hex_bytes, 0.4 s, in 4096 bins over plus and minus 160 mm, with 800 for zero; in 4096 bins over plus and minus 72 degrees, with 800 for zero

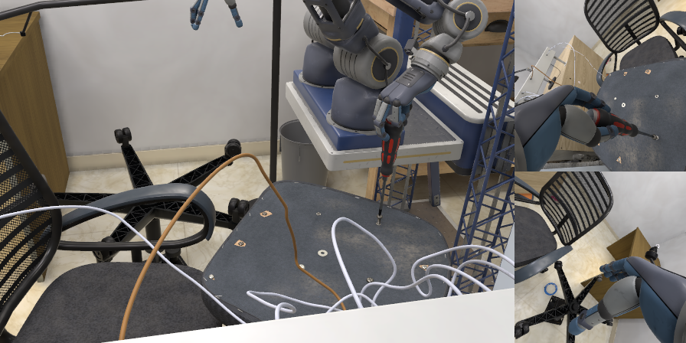R -89 337 1220, 0 100 0, -98 0 -18, 81, tips 13 -10 103, 18 89 104, 3 90 105, -11 90 102. L 239 424 853, -4 100 -4, 85 5 53, 20, tips 13 -21 104, 20 -52 105, 5 -55 105, -8 -36 47. Camera 1289, 0 51 86, 100 -1 0

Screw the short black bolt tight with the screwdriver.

7F57FF7FF80080080100080080080080080080080080080080080080081882081180B83DC49EF0800800800800800800800800800800800800
